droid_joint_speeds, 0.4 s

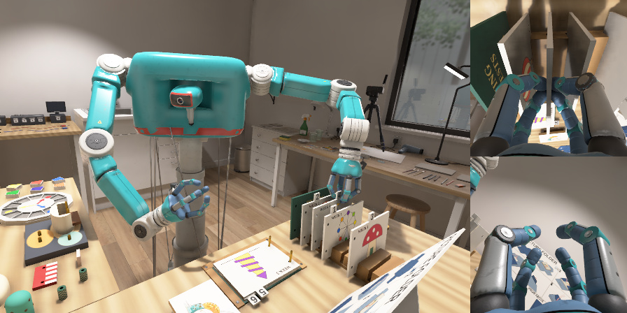R joints 45 12 -92 47 -125 -82 -94, 455 16 187, 32 70 64, 84 -52 14, 30, tips 0 -22 123, 21 0 123, 0 21 123, -22 0 123. L joints 40 79 -57 97 84 -62 -84, 444 445 141, 15 -11 -98, 35 93 -5, 6, tips 0 10 119, 9 0 119, 0 -9 119, -10 0 119. Torso joints 558. Base. Camera 1086 -28 477, -94 20 -29, 19 98 5

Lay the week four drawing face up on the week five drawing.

[0.00, 0.00, 0.00, 0.00, 0.00, 0.00, 0.00, 0.77, 0.000, 0.000, 0.000, 0.000, 0.000, 0.000, 0.000, 0.000, 0.000, 0.000, 0.000, 0.000, 0.24, 0.31, 0.22, 0.30, 0.29, -0.40, 0.10, 1.00, 0.000, 0.000, 0.000, 0.000, 0.000, 0.000, 0.000, 0.000, 0.000, 0.000, 0.000, 0.000, 0.000, 0.000, 0.000, 0.000]
